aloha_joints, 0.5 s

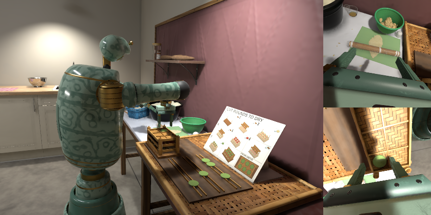R joints 103 -1 -100 86 -116 98 147, 435 71 178, 0 -2 -100, -100 0 0, 66. L joints 39 98 -52 135 38 -50 -90, 461 403 203, 77 4 -64, 5 -100 -1, 110. Torso joints 290. Base. Camera -45 -1102 563, 35 91 -21, 93 -35 3
[0.678, 1.704, -0.913, 2.365, 0.672, -0.879, -1.574, 1.00, 1.791, -0.015, -1.737, 1.508, -2.022, 1.708, 2.565, 0.60, 0.290, 0.000, 0.000, 0.000]

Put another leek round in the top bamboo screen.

[0.678, 1.704, -0.913, 2.365, 0.672, -0.880, -1.574, 1.00, 1.833, 0.270, -1.770, 1.594, -1.989, 1.699, 2.361, 0.60, 0.290, 0.000, 0.000, 0.000]
